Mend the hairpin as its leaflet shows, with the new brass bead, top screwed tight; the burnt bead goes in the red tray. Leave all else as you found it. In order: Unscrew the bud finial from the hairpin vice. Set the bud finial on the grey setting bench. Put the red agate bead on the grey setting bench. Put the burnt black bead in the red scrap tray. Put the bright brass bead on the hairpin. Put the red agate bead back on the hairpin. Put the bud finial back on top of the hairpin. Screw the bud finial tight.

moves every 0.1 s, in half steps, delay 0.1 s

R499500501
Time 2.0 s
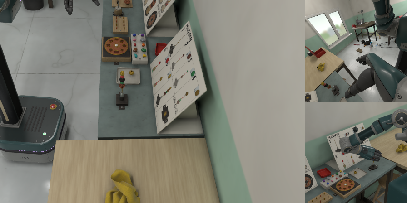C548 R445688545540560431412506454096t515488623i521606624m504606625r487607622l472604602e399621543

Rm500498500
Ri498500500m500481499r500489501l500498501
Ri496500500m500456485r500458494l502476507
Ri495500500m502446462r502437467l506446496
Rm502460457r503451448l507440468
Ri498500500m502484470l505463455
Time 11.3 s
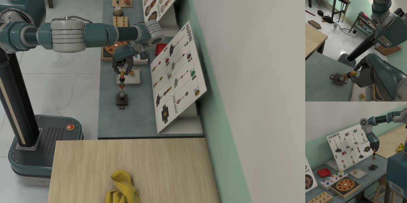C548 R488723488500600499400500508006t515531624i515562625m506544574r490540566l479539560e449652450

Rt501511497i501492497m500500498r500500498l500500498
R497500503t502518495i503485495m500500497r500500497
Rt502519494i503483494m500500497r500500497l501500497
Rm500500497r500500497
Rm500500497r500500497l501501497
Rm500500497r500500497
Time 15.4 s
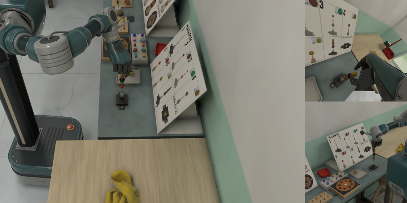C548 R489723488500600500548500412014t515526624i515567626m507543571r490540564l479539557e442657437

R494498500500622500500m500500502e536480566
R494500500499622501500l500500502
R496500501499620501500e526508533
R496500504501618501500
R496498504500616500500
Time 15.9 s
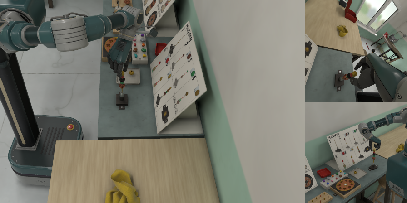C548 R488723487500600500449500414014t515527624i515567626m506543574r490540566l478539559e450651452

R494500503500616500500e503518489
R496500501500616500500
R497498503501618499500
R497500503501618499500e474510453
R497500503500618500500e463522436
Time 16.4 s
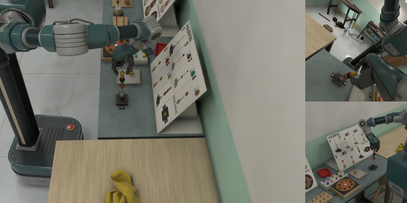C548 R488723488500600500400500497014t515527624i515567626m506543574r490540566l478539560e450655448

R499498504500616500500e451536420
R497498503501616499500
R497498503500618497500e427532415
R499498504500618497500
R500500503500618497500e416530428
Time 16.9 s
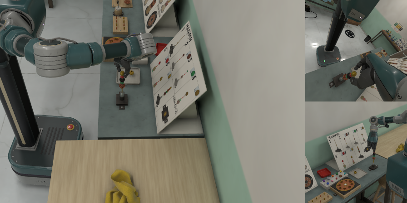C548 R488723488499600499445501583014t515527624i515567626m506543574r490540566l478539560e437660431

R501498504501616496500t500505500i500493500
R499498504501612496500
R499496504501594496500t500505500i500493500
R497496506501556496500t500499500i501493500
Ri501493500
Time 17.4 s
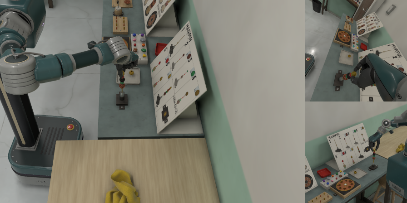C548 R489723488499600500537501593007t514530625i515561626m506543574r490540566l478539560e418662418

Rt501507498i501494498
Rt502516496i502489495m500500498r500500497l501500498
R499500501500500500500t503523493i503484493m500500497
Ri503483493m500500497r500500497l501500497
R499498504500488500500t502521493m500500497r500500497
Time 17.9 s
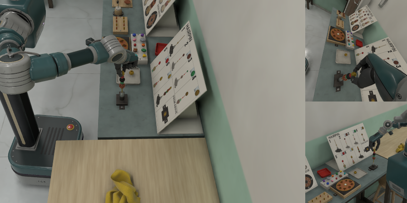C548 R489723488500600500545500589005t515530624i516557626m506544572r490540564l479539558e416662417

R497500503497450500500m500500497r500500497l501500498e530526505
R497500503497414500500t502520494m500500497r500500497l501500498
R497500503499392501500m500500497r500500497l500500498
R497500503501386501500
R497500503501382501500m500500497r500501497l500500498
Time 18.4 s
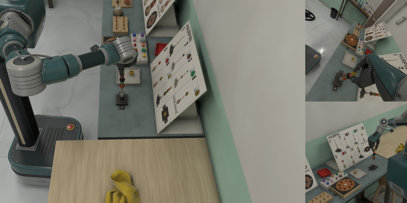C548 R488723488500600499498501600005t515531624i516558626m506544568r490540560l479539554e425666421

R499500501500380500500
R499502501499380501500m500500497l500501498e579490574
R500502503499382501500
R500500503497382500500i503481492m500501498r499501499l500501499
R500502503499380499500e547488563
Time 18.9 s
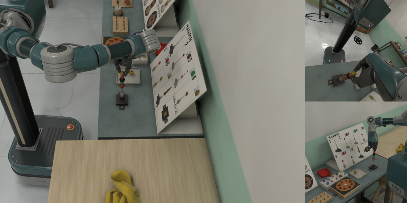C548 R488723488500600500414500551004t516532625i516558626m506544564r490541557l479540552e445666436

R500502503497380500500e534466564
R500500503497382500500t499518494r500502499l500501499e521446563
R500500503497382500500e509444553
R501500501499380499500e496444540
R501500501499380499500e487454521
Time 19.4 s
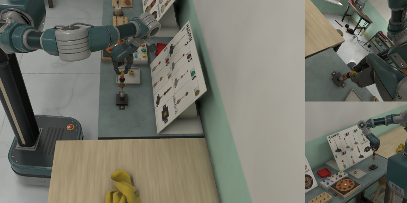C548 R488723488500600500411500454004t516533624i515560626m506545563r490543556l478542551e452657450

R501500504499380499500
R501500504499382499500
R501500504499382499500e468486464
R501500504499380499500
R501498504500380497500
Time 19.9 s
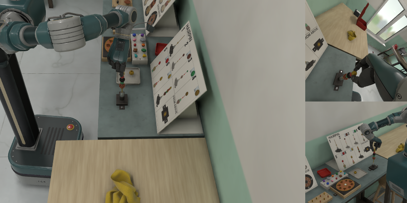C548 R488723488499600500492500400004t514534624i515561626m506545563r490543556l478542551e447650449

R501498504501380499500
R500498506501380499500t504515495
R500498506500382497500
R500498506500382497500
R500498506499384499500t506517494
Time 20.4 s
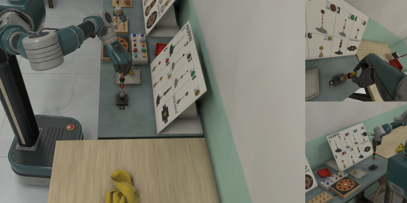C548 R489723488499600500581501442004t512533624i516559626m506545563r490543556l478542551e432654431

R499498504499388499500e416554431
R499498504500396500500
R497498506501402499500
R499498504501420499500t503512497i502489496
R497500503501456499500t500502500i500498500
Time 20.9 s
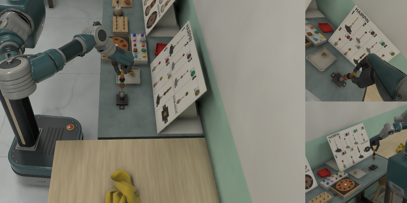C548 R489723488499600499595501531005t513531624i516558625m506545563r490543556l478542551e415666416

R497500500500500500500t499500500i500501500
R496500501500546500500t500499500i500502500e507510499
R497502500500576500500t500499499i500502499
R499502501500594500500t500498500i499502500
R499498501499604499500t501496500i499507500m500499503r500498502l500499502
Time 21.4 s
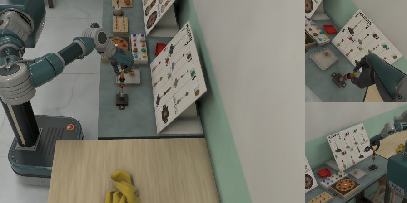C548 R488723488499600500597501523009t513529624i516561626m506545563r490543556l478542551e416669415

R499498501499612499500t501498500i499507500m500500504r500499504l500499503
R499500501500616500500t502499500i500504500m500498505r500498507l501498506e585446577
R499500501500618500500m500499506l501500504
R499498501499618501500m500501504r500500504l500500502
R496500501497618503500m500501504r500500502l500500502e571468588
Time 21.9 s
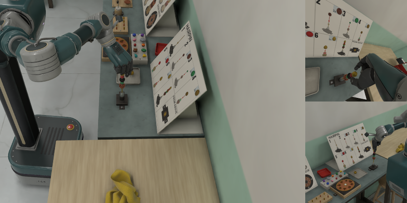C548 R489723488500600501575500434014t514526624i515568626m506543568r490541562l478540556e435658430

R496500501497618503500r500500502e555462586
R496498501499618501500m500500502e544468577
R496498501499618501500m500500502r500500502l500500501e533472569
R496500501499618501500r500499501e526482556
R497498503500618500500l501500501
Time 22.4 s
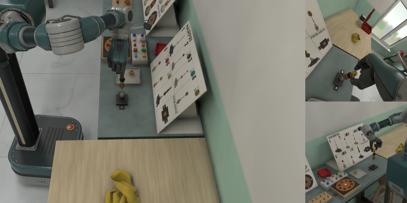C548 R488723487500600500484500401014t515526624i515567626m507544573r490541565l478540558e448650449

R497498503500618500500
R497500500500618500500e510518499
R496500501500618500500l500499501
R497498503500616500500e494524467
R497500503500616500500
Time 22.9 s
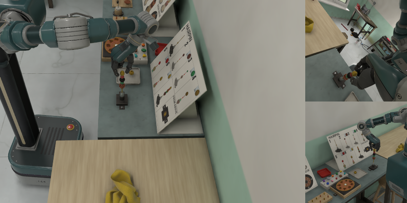C548 R488723488500600499407500462014t515526624i515567626m507544574r490540566l479539559e451652453

R499500501501616499500
R497500503501618499500e459526429
R497498503501618499500e448540414
R497500503501618499500e437542411
R499498501500616497500
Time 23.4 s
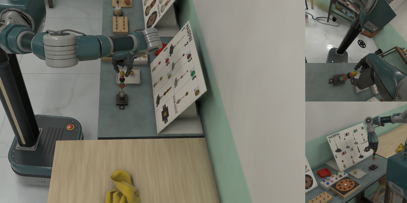C548 R488723488500600499419500558014t515526624i515567626m507544574r490540566l479539560e443658438

R497498503500616497500e417524425
R499498504500618497500t500501500i500499500e412528429
R497498503501616499500t500505500i500494500
R500496503501610496500
R499496504501588496500t500505500i500494500
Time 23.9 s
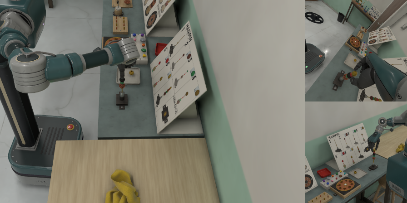C548 R488723488499600499506501600012t515528624i515566626m507544574r490540566l479539560e423664420

R497496506501548496500t500505500i501494500
R499498504500516497500t500501500i500497500
Rt501507498i501492497l500500499
Rt502514495i502486494m500500497r500500497l501500497
R497500503500494500500t503520493i503482493e501512496
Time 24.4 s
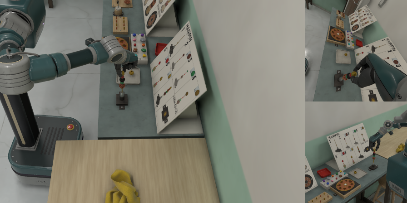C548 R489723488500600500545500589006t514530625i516560626m507544574r490540566l479539560e416662417

R497500503499462501500i503483493m500500497r500500497l501501497e524532499
R496500501497420500500t503520493m500500497r500500497l501500497
R496500501499392501500t502519494m500500497r500500497l500500498
R497500503500384500500t502518494i503482493m500500497r500500497l500500498
R497500503501382501500
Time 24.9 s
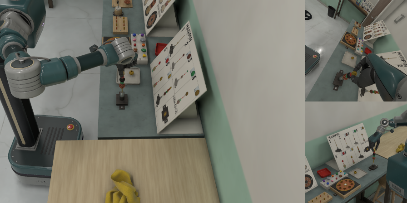C548 R488723488500600499502501600004t515533624i516560625m507544569r490540561l479539555e424667420

R496500501500382500500m500500497r500501497l500501498
R496500501499382501500e579490571
R496500501499382501500
R496500501499382501500m500500497r499501499l500501499
R497500500500382500500e551490565
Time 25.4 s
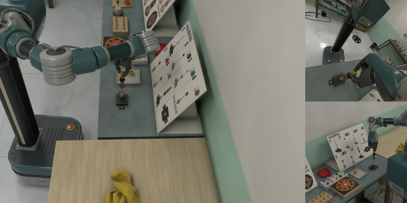C548 R488723488500600500416500554004t515532624i516559625m507544565r490540557l479540552e444667435

R499500501499382499500e537466564
R499500501496382499500m500501499r500502499l500501499e523442564
R499500501496380499500e510442554
R499500501497380500500e499444542
R500500500500382500500e491456522
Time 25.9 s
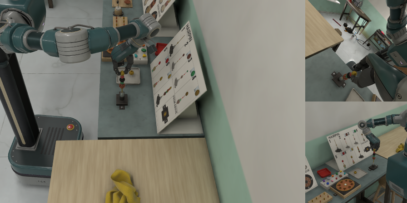C548 R488723488500600500410500457005t516533624i516559625m507545562r490543556l478542551e452658449

R500498500499382499500
R501498501499382499500
R501498501499380499500
R500498503499382499500e461490454
R500498503500382497500
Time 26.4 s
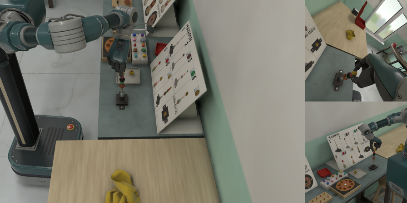C548 R488723487499600500489500401005t515533624i516559625m507545562r490543556l478542551e448651449

R500498503500382500500
R500498503500382500500
R501498504499384499500
R499498504500384497500
R499498504499384499500
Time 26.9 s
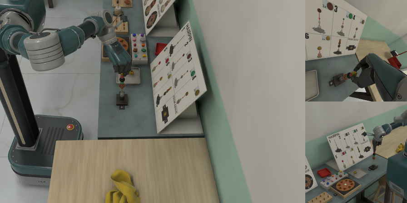C548 R488723487499600500579500438005t515532624i516559625m507545562r490543556l478542551e433655431

R500498503500386500500
R499498504500392500500e426552446
R499498504501402499500
R499498504500416497500t501513496i502487496
R500496503500450497500t501504499i501496499
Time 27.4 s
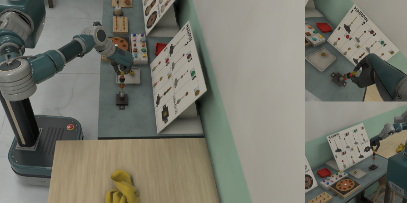C548 R488723488499600500596501528005t515532624i516559625m507545562r490543556l478542551e415667415

R500496503500490500500t500499500i500501500
R499498504500536500500t500499500
R497498503500570500500t499499500i499502500e522498509
R497500503500592500500t500499500i499503500
R499500501500604500500t500497500i499505500m500500502r500499502l500499501
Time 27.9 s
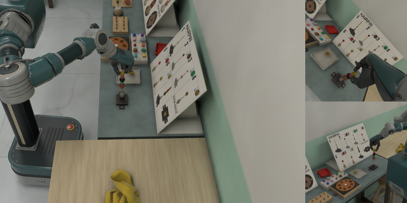C548 R489723488500600500596500527009t515529625i516561625m507545562r490543556l478542551e415669415

R499500501500612500500i500505500m500499505r500497503l501498503
R499500501500616500500t500499500m500497506r500498506l501498506e586450572
R499500501499618499500m499499504r500499504l500500504
R497500500497620500500r500500503l500500502
R496500501499620501500m500500502r500500502l500500502e572464589
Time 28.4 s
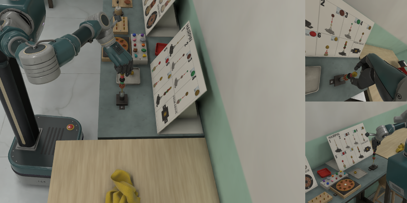C548 R489723488500600501579501438013t515527624i515567626m507543568r490540562l478540556e434659429

R496500501499620501500m500500502r500500502e555454589
R496498501497620503500m500500502r500500502e541448588
R494498500497620503500m500500502r500500502l500500501e534466573
R497498500499618501500m500500502r500500502
R497500500499618501500m500500502e526512530
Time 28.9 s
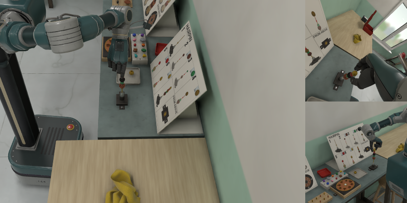C548 R488723488500600501488501401013t515527624i515567626m506543571r490540565l478540558e447649449

R496502499499618501500m500500502l501500501
R496500501500616500500m500500502
R496498504500616500500m500501502l501499501
R497498503500616500500
R496500501500618500500
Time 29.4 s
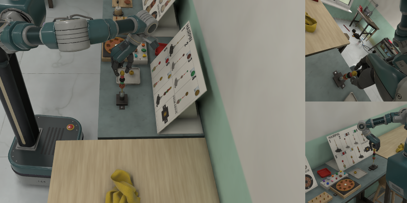C548 R488723488500600500409500458013t515527624i515567626m507543574r490540566l479540559e451653452

R496500501500618500500
R497500503501618499500e462520434
R499498504500616497500e451530423
R497498503501616499500e438536415
R497498503501616499500e428532417
